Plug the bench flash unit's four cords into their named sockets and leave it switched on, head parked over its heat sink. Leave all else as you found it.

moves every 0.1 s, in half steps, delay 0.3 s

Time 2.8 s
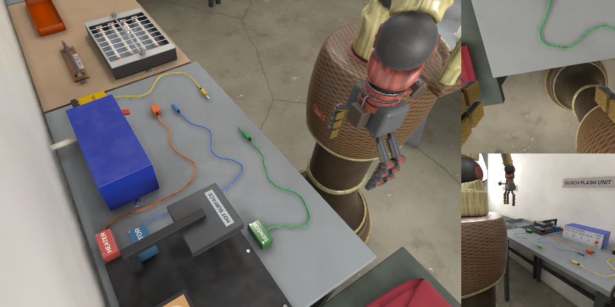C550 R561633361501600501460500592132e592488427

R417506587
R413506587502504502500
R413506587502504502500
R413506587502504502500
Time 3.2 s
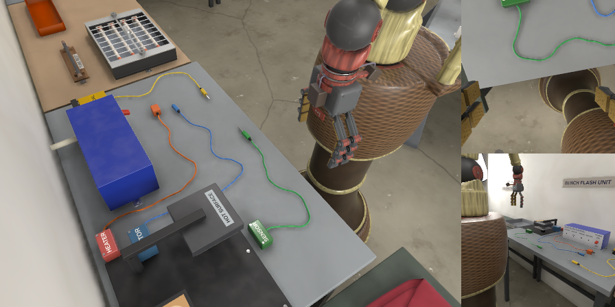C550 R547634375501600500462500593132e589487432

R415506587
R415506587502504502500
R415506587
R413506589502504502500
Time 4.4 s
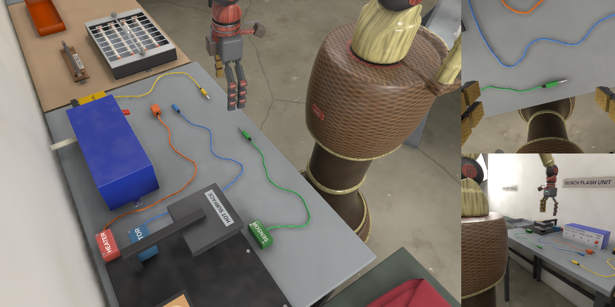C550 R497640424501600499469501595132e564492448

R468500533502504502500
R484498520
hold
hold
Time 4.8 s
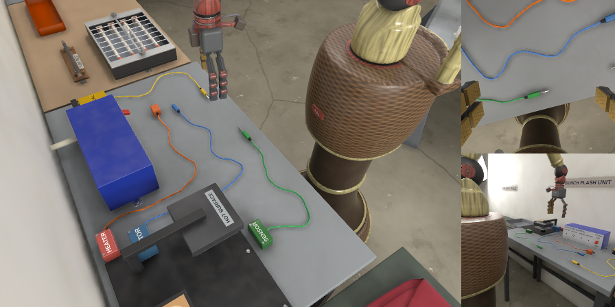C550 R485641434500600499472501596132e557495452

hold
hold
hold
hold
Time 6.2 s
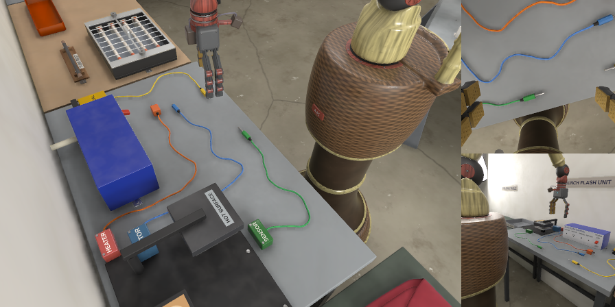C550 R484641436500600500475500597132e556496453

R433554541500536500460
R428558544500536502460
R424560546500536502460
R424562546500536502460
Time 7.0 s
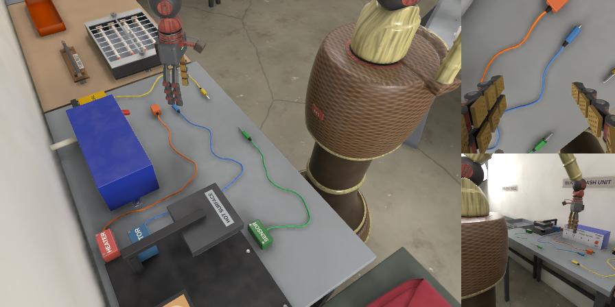C550 R458663450501600499529500596075e528519459

R444544532500536504500
R455536527500536504500
R461530522500538502500
R470522517500538502500
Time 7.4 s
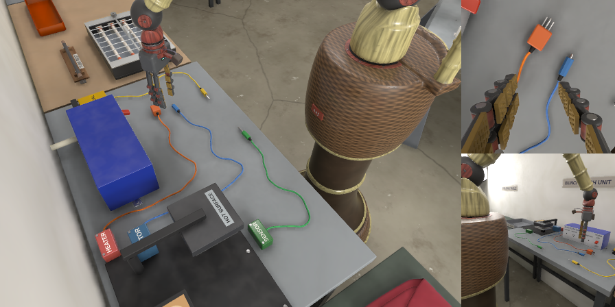C550 R445674458502600500549499587052e519529462

R479516512502534502500
R489508507502522502500
hold
hold
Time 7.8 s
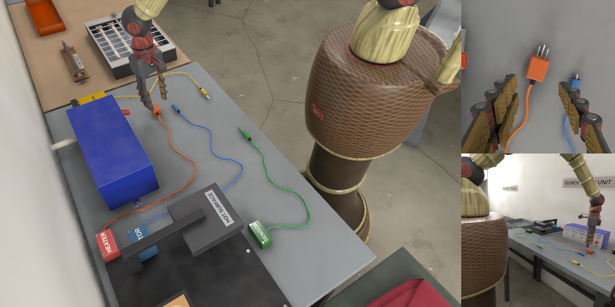C550 R435681463501600499572500569052e513540465

hold
hold
hold
R504496498
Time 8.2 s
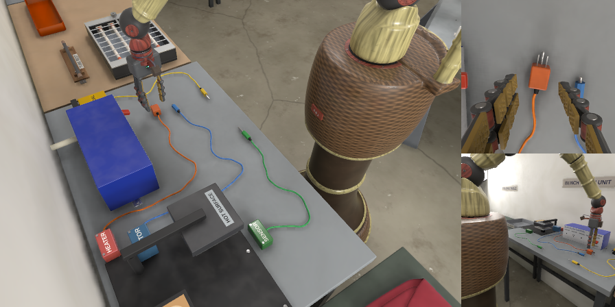C550 R434682464500600500577500564052e512541465

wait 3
R502508498500516500500
R502524498500530500500
R504538498500534500500
R502542498500526500467
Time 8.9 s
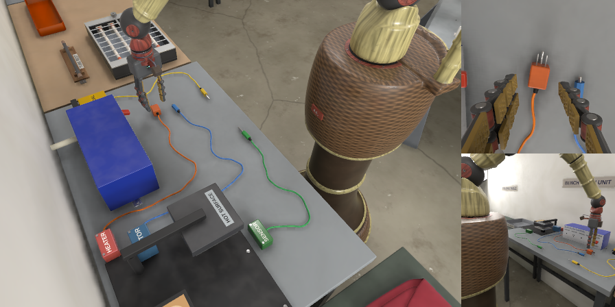C550 R435682463500600500577500564052e512541465

R502534500500514502500
R502526500
R504510500
hold
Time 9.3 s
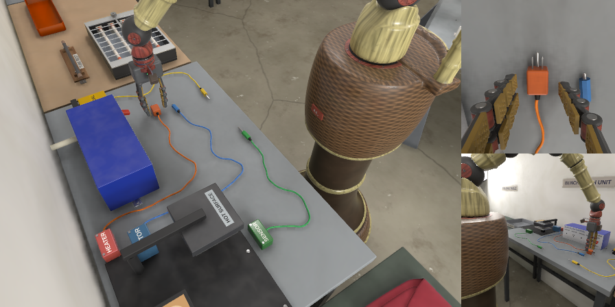C550 R434690463501600500588499547052e510547465

hold
R502496498
hold
hold
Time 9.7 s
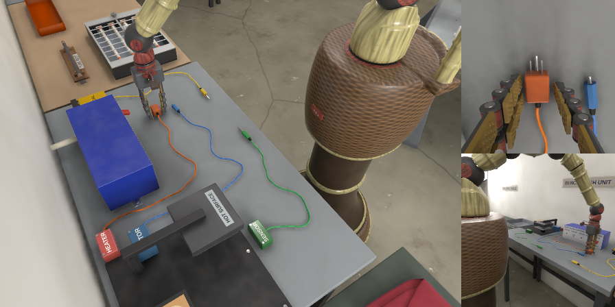C550 R435693463500600500589500546031e509548465

hold
R504480496500492500490
R505464493500482500500
R508448485500470500500
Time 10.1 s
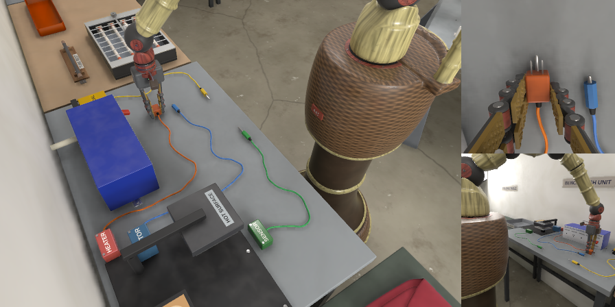C550 R434693463500600500589500546027e509548465

R510446479500462500500
R513450471500458500500
R514458465500458500500
R517470458500458500500
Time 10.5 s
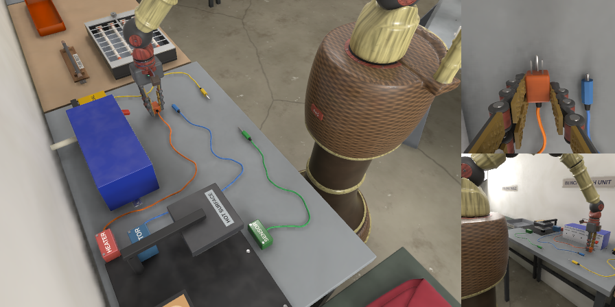C550 R435687462500600500581500559027e512542463

R520480452500458500500
R522488448500458500500
R522492448500458500500
R524496448500458498500
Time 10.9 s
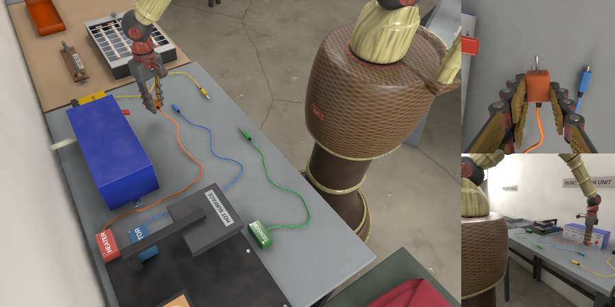C550 R437680456500600500563500577027e514537460

R522496448500458500500
R522498448500458500500
R522498448500458500500
R522498448500458500500
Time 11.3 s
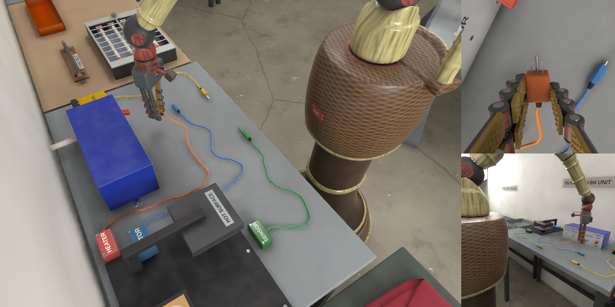C550 R442679444500600500535500594027e517535453

R520498450500458500500
R520498450500458500500
R520498448498458500500
R518500448498458500500
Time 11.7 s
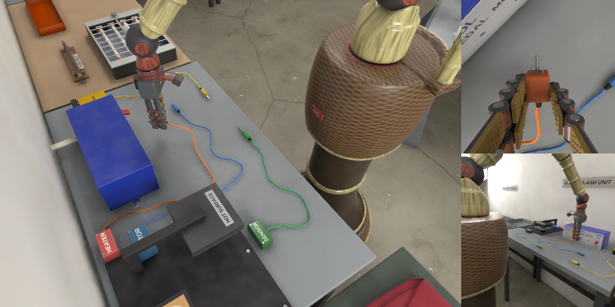C550 R446679434500600500506500600027e519534447

R512502449500458500500
R502508452500458500500
R493514455500460500500
R486516466500466500500
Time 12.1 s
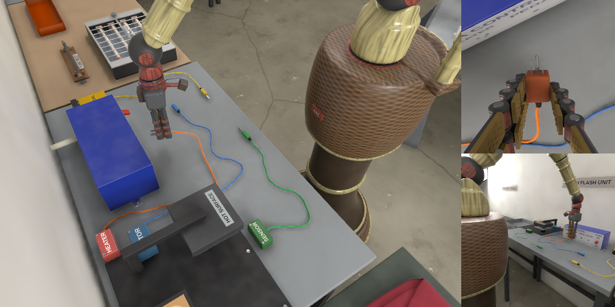C550 R449680424500600500477500597027e520534442

R484512478500474502500
R489504491498486502500
hold
hold
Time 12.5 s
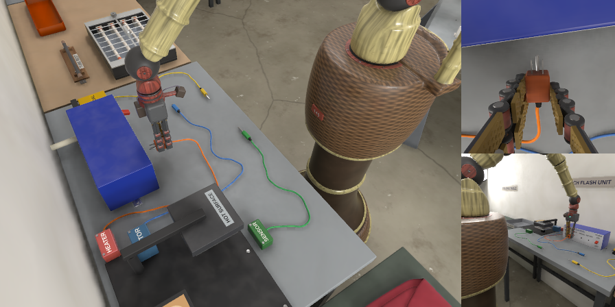C550 R447683415501600500452500588027e518539437

hold
hold
hold
hold
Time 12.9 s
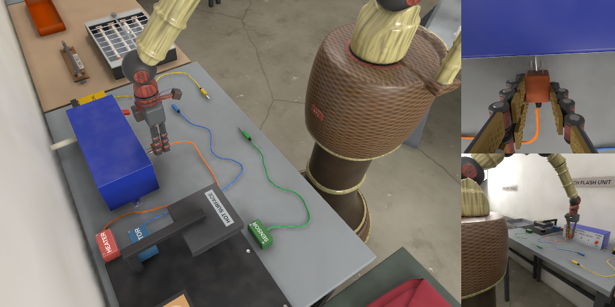C550 R446684415500600499449501586027e518539437

R502496502
R502496504
hold
hold
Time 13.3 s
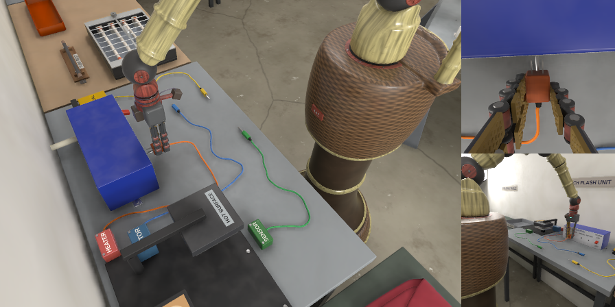C550 R446684414500600499449501586027e518539437

hold
R498496498500498500500
R495496495
R491496493500498500500
R493498495
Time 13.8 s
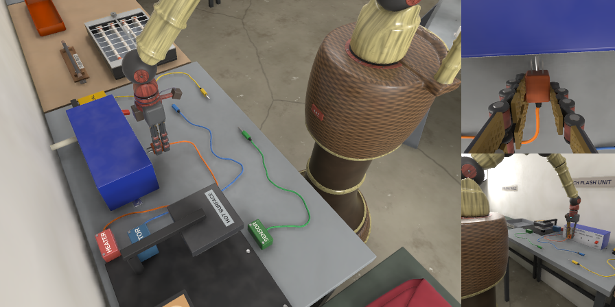C550 R446684415500600499449501586027e518540437

R493496495
R491496495
R489494493
R491496493
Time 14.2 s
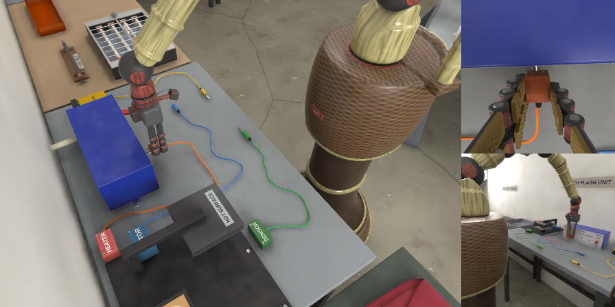C550 R444684414501600500448501585027e517541437

R495496495
hold
R500496500
hold
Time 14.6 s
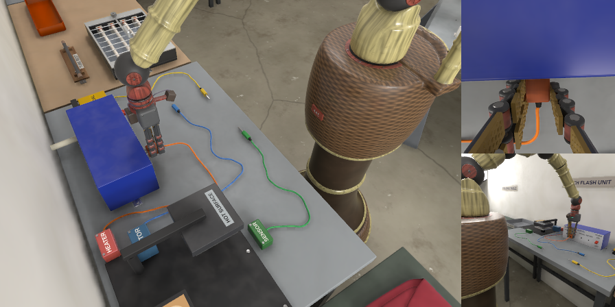C550 R442684412501600500448501585027e516543436

hold
R495496495
R487496490
R481496488
R481494488
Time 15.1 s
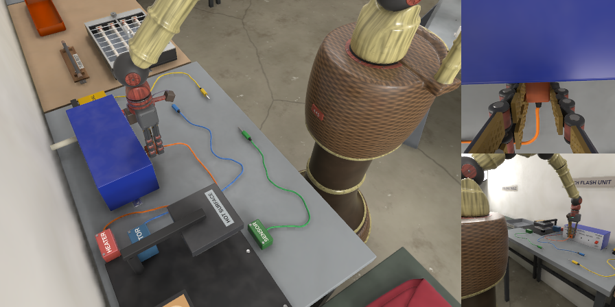C550 R442684412501600500448501585027e516543436

R479494488
R478494485
R478494485
R476492485
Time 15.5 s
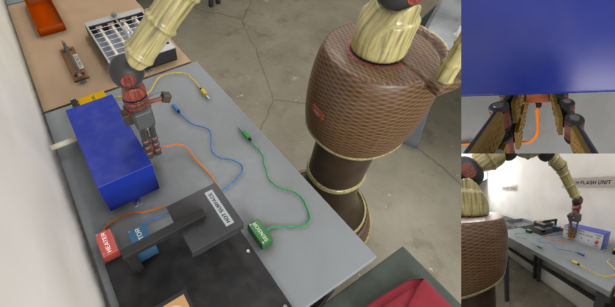C550 R439684411502600500448501585027e514546435

hold
R478492485
hold
hold
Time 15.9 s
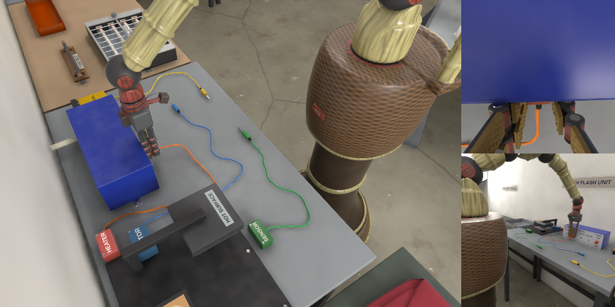C550 R439684410502600500448501585027e514548435

R487492490500500504500
R495494495
R502494500
R508494503500500502511
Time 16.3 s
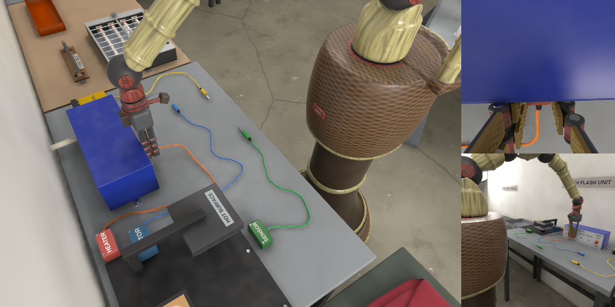C550 R438684410501600500448501585027e514548435

hold
R506494501
R504494500
hold
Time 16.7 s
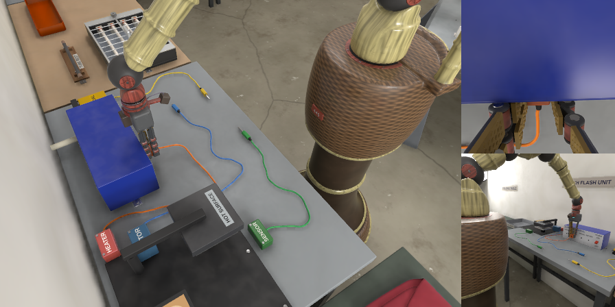C550 R438684410500600500448500585027e515545435

hold
hold
hold
hold
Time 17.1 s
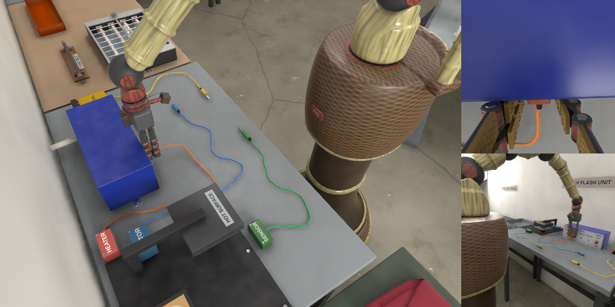C550 R439684410500600500448500585038e515545435

hold
R509482505500500500503
R517468510500502500500
R522454521500510500500
R525454529500520500500
R521462541500532500500
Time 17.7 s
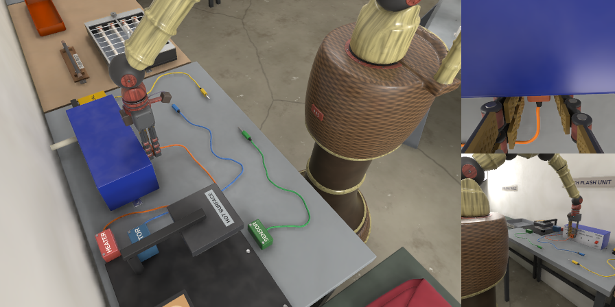C550 R440682411500600500448500585038e516542436

R518476550500538500500
R515488558500540498500
R513496560500540498500
R511500560500540500500
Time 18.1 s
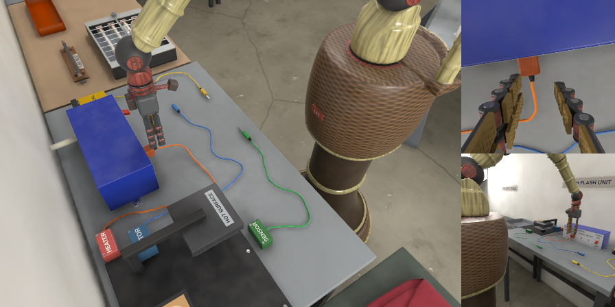C550 R444675417499600500462500592041e519535439

R511500560500540500500
R511498560500540500500
R509496559500540500500
R511498560500540500500
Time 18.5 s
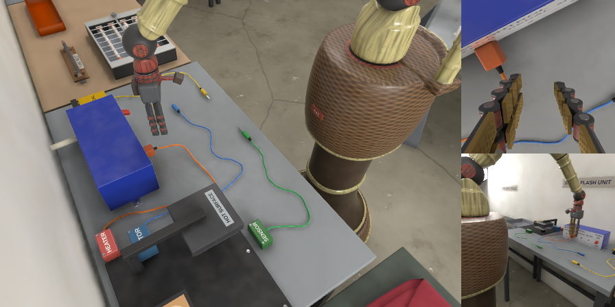C550 R446675430500600500492500600041e520531446

R511500558500540500500
R511500560500540500500
R511500558500540500500
R511504558500540500500
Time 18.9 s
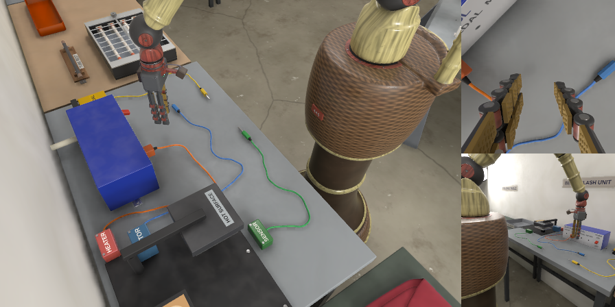C550 R448675441500600500517500599041e521530451

R511508558500540500500
R512512556502540500500
R512516554502540498500
R510520550500538500500
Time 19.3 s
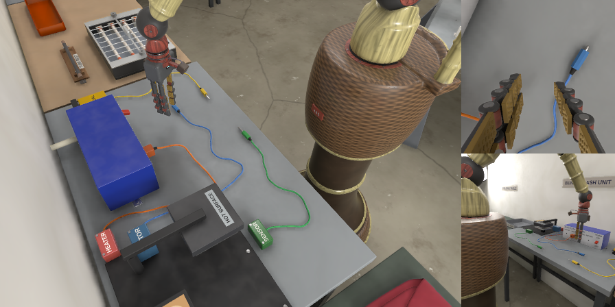C550 R449676454500600499547501588041e521529459

R511524548500540500500
R510522539500540500500
R506516531502538500500
R504506517502524500500
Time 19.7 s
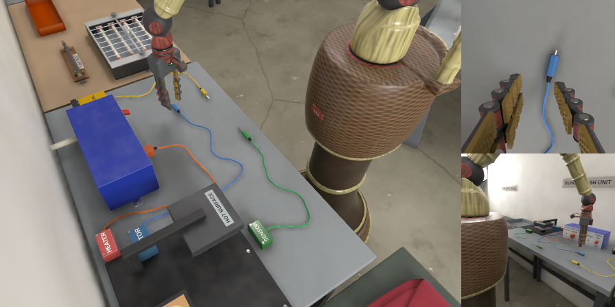C550 R451680463500600499566500575041e520530464

hold
hold
hold
hold
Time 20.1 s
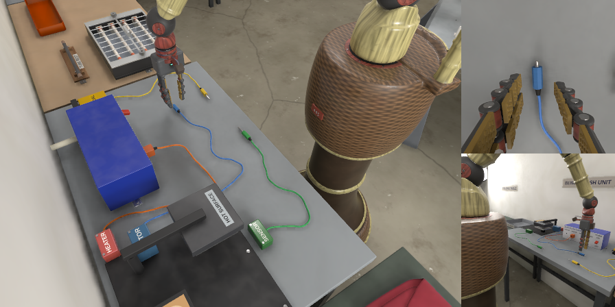C550 R452684468501600500581500559041e519533467

hold
R504496498
hold
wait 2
R502508496
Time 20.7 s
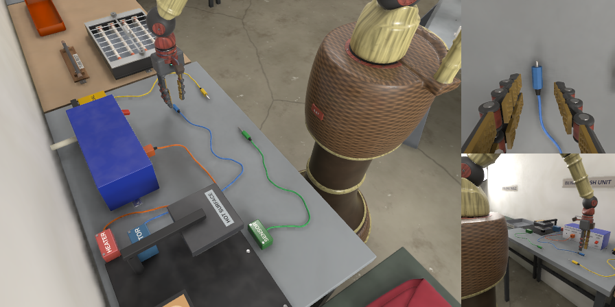C550 R452684468500600500581499559041e519533467

R502522496
R504534496
R502536496500500502467
R504532496
R506524497
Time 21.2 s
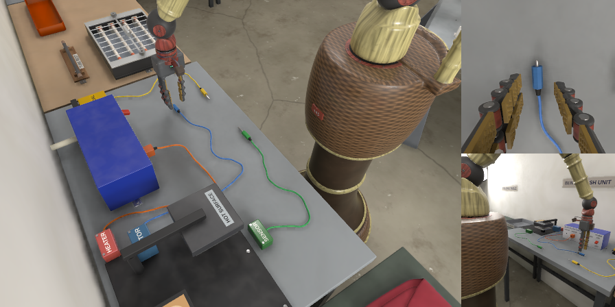C550 R452686468501600500581499559041e518534467

R504510498
R502500498
hold
hold
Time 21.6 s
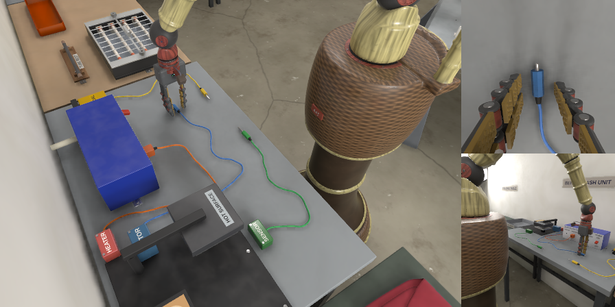C550 R452693467500600500581500559041e516539467

hold
hold
hold
hold
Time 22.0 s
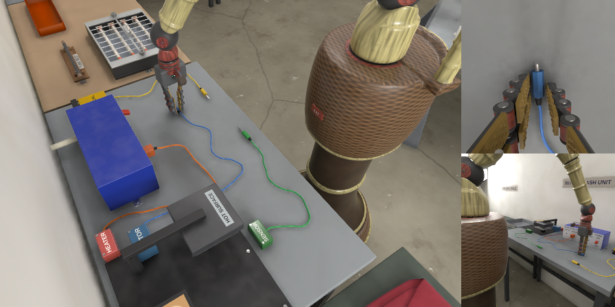C550 R452694467500600500581500559016e516539467

R500480496500490500500
R499466494500480500500
R497454492500470500500
R497456492500464500500
